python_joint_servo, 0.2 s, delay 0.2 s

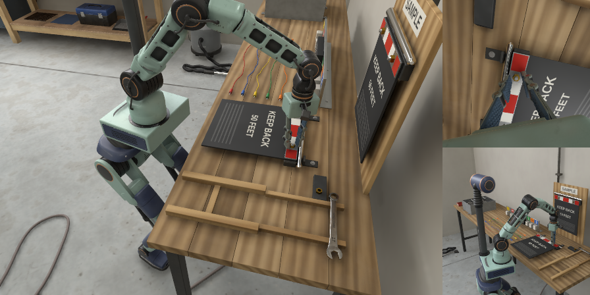R joints 8 35 30 93 -21 57 -101, 542 120 54, 0 -2 -100, -76 -65 1, 27. Torso joints 285. Base. Camera 696 -689 750, -35 65 -67, 89 46 -1
arm.servo_j([0.132, 0.614, 0.517, 1.623, -0.364, 1.001, -1.770])
arm.gripper.move(0.027)
torso.move(0.285)
base.move(0.000, 0.000, 0.000)

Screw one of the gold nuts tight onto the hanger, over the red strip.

arm.servo_j([0.270, 0.677, 0.726, 1.617, -0.515, 1.050, -2.591])
